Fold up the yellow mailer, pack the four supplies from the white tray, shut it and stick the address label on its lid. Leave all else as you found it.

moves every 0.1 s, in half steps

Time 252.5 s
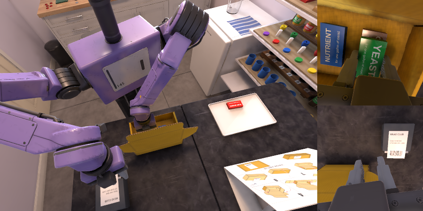C559 R463616260507598484409500460027e380550295 L475678315504599484403500476043e517558352

L500516497
hold
hold
L500502500500502500514
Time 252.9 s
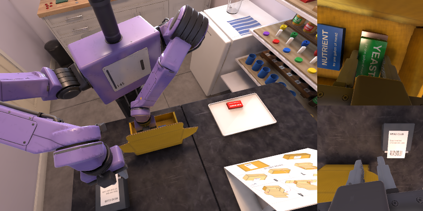C559 R463616260507598484409500460027e380550295 L475680315505598483403500476043e517560351

L500502500500502500513
hold
hold
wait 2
L500494500
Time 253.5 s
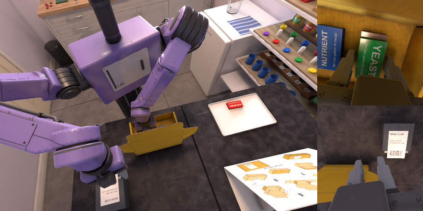C559 R463616260507598484409500460027e380550295 L475680315504598483403500477056e517560351

L498466506
L500430513500498500500
L511396525502492501500e547444563
L531386534502484501500e564440580
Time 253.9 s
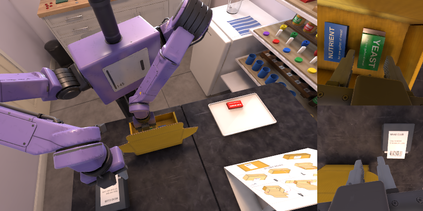C559 R463617260507599484409500460027e380550295 L475671316504598483403500475056e520554356

L572412545503472503500e575448589
L614450551503460503490e578460591
L640486554506450502500e577474588
L650502555506446502500e571484586
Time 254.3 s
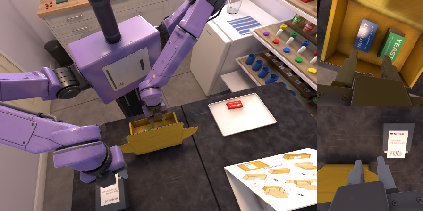C559 R463616260507598484409500460027e380550295 L488659323506599485409499460046e534546371

L651510556504446501500e566492586
L652512555503446500500e560496587
L651512556503446500500e555502587
L651512556503446500500e549504585
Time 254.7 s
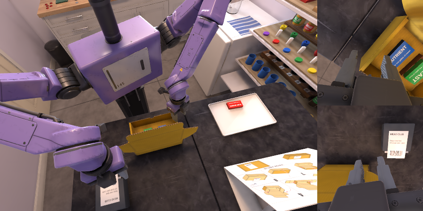C559 R463617260507598484409500460027e380550295 L517661332508599489428499430046e546546386

L651512556504446498500e543508583
L652512555503446497500e535512579
L654512556503446497500e529514574
L654512556501448496500e524514567
